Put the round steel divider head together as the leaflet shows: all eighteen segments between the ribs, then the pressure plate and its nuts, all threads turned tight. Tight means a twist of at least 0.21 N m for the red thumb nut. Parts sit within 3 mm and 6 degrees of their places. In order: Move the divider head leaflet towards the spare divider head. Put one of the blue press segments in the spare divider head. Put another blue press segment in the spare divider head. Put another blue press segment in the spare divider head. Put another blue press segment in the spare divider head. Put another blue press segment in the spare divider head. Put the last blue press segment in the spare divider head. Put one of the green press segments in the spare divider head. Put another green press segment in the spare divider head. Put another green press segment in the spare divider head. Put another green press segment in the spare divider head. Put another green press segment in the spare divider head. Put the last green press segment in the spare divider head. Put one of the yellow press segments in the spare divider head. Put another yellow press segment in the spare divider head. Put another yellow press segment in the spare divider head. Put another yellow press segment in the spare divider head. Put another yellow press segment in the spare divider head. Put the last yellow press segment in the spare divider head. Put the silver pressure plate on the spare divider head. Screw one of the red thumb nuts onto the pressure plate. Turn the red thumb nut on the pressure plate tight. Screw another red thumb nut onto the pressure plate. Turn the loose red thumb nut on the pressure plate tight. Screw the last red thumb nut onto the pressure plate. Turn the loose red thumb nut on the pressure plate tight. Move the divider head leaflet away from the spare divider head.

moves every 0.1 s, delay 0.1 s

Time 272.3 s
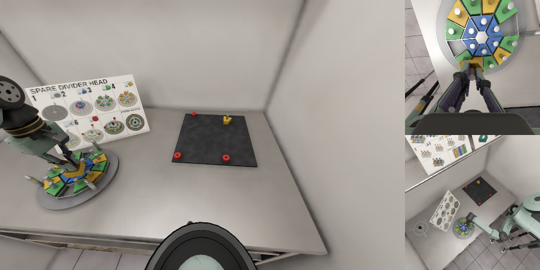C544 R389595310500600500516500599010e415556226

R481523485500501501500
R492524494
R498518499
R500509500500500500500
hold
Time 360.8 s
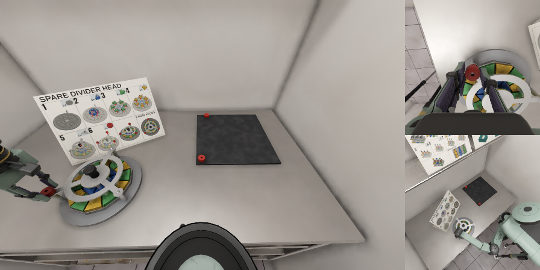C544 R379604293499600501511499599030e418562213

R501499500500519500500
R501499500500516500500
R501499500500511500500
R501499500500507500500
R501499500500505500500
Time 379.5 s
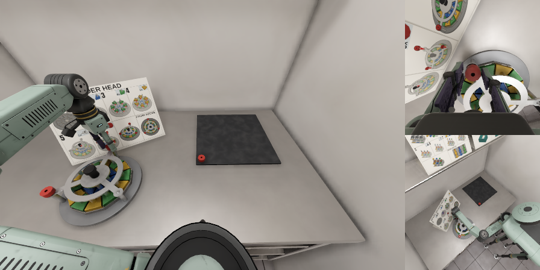C544 R404604341500600500590500456038e416548251

hold
R500500500500500500486
hold
hold
hold
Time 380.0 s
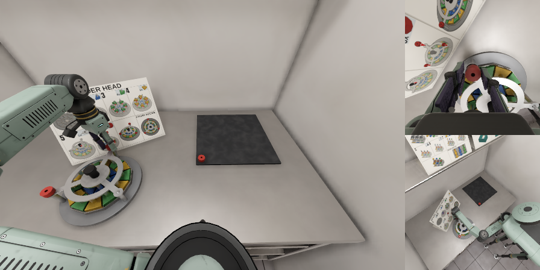C544 R404604340500600500590500457032e416548251

hold
hold
R499500501500500500492
hold
hold
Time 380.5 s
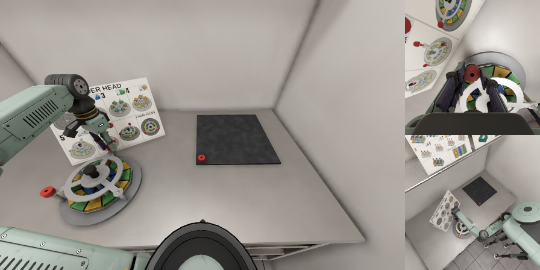C544 R405604340500600500590500457029e416548251

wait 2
R499500501501522500500
R499500501501545500500
R499500501500556500500
R499500501500556500500
R499500501501555500500
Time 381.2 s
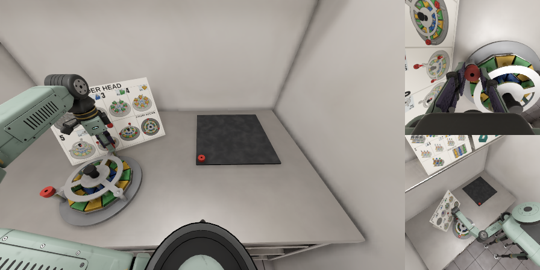C544 R405604340500600500558500419029e415551251

R499500501500555500500
R499500501500555500500
R500500500501554500500
R500500500500555500500
R500500500500554500500
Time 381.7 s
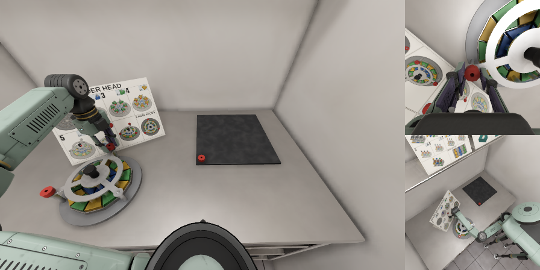C544 R404604340500600500452500412029e413557252

R500500500500554500500
R500500500500554500500
R500499500500555500500e500501500
R500499500500555500500e501496499
R500499499500555500500
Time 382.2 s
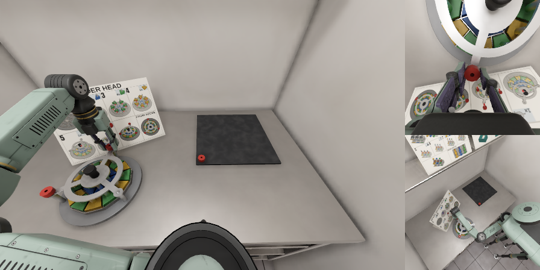C544 R404604341500600500402500482029e413560252

R500499499500555500500
R499499499500556500500
R499499499500555501500e501496499
R499499499500554501500e502492497
R499499499500554500500
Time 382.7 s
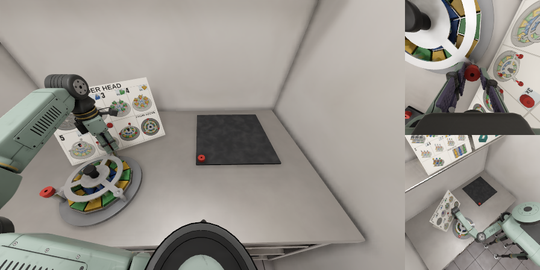C544 R405604341500600500432500574029e413560252

R499499499500555501500
R499499499500555501500e500499499
R499499499500556501500e501494498
R498499499500554501500
R498499500500555500500
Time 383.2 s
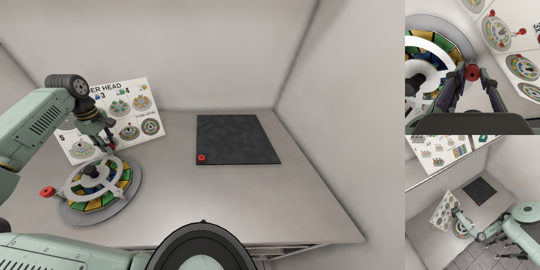C544 R405604341500600500526500597029e413560252

R498499500500553500500
R498499500500541501500
R498499500501527501510
R498499500501513501508
hold
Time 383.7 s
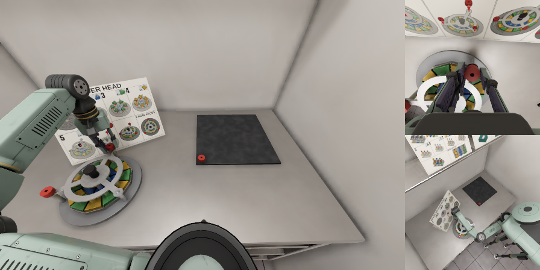C544 R405604340500600500587500549031e412562253

R501499501500500500500
hold
R500500500
hold
hold
hold
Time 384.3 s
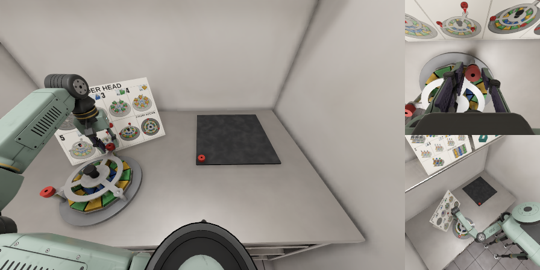C544 R404604341500600500589500546038e412562253

R500500500500478500500
R500500500500456500500
R500500500500446500500
R500500500500446500500
R500500500500446500500
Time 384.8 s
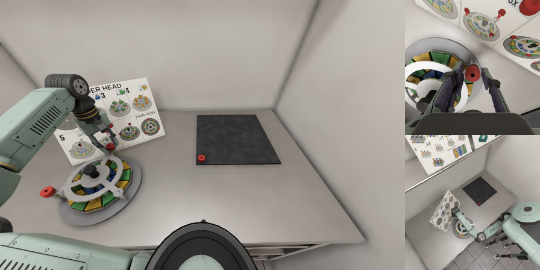C544 R404604341500600500546500589038e413560252

R500500500501446500500
R500500500501445500500
R500500500500444499500e504486498
R500500500500445499500
R500499500500446500500
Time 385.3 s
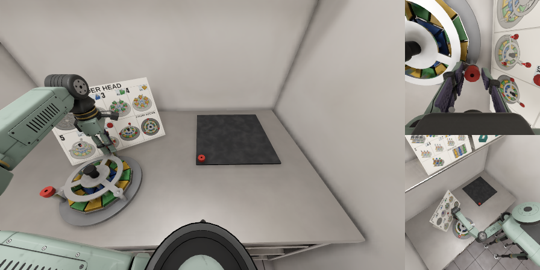C544 R404604341500600500441500581038e414554251

R500500500500446500500
R500500500500445500500
R500500500500445500500
R500500499500445500500e503492499
R500500500501445500500e499502499
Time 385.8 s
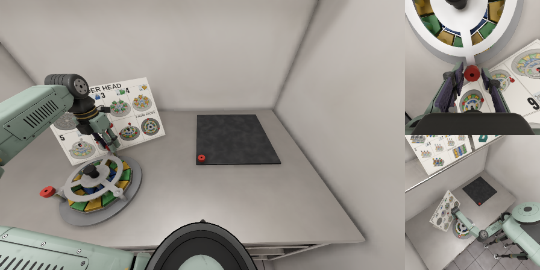C544 R404604341500600500400500505038e416549251

R500500500500445500500
R500500500500445500500e499502500
R500499500500445500500e499503499
R500500500500445500500
R500500500500445500500e500500500
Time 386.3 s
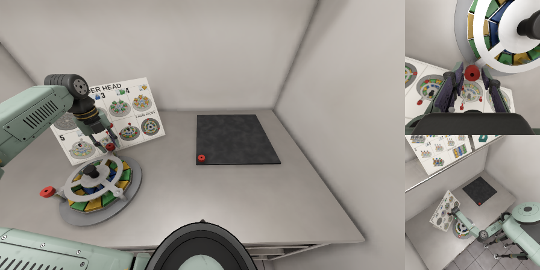C544 R404604341500600500442500418038e416549251

R500500500500446500500e498505500
R500501500500445500500
R500500500500446500500e501498500
R500499500500445500500e500501499
R500500500500445500500
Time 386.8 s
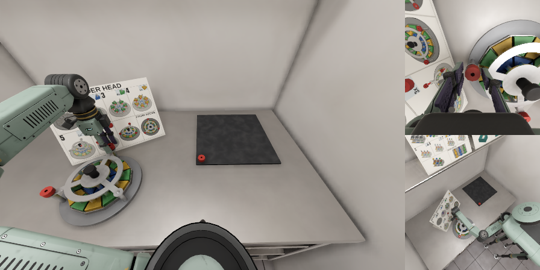C544 R404604341500600500537500407038e416549251

R500500500500448500500
R501500500500459500500
R500500500501473500500
R500500500501488500500
R499500499500496500500
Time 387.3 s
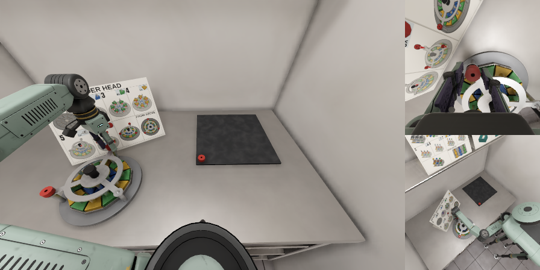C544 R404604341500600501590501455038e418545251

R500500500
R500500500500500500486
hold
hold
hold
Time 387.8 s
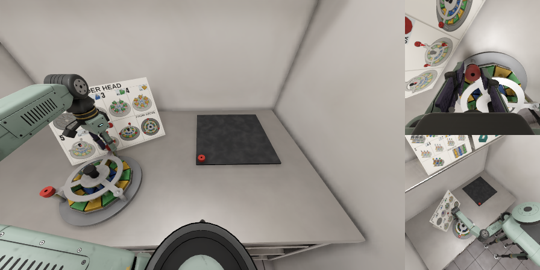C544 R404604340500600500590500457031e418545251

hold
hold
R499500501500500500492
hold
hold
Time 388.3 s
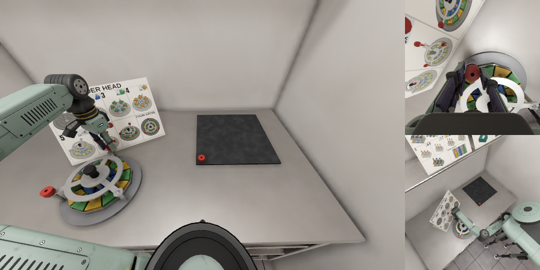C544 R404604340500600500590500457030e418545251

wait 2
R499500501500522500500
R499500501500545500500
R499500501500555500500
R500500501500556500500e494516501
R500500500500555500500
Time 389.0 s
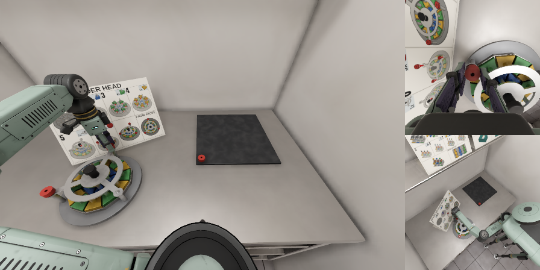C544 R404604340500600500558500418030e416548251

R500500500500555500500
R500500500500555501500
R500500500500556501500
R500500500500556500500
R500500500499554500500
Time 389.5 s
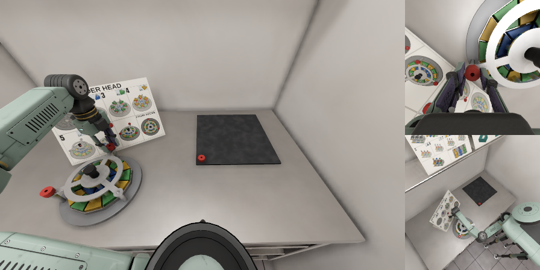C544 R404604341500600501462500408030e414555251

R500500500500554501500
R500500499500555501500
R499499499500554501500
R499499499499554501500
R499499499499554501500e501497501
